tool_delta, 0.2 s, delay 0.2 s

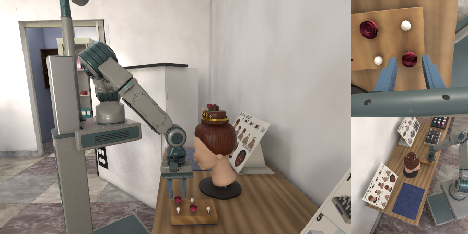R 1 407 661, 3 100 -1, -100 3 0, 37. Camera 1183, 0 18 98, 100 2 0

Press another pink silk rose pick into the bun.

R499501518500500500500
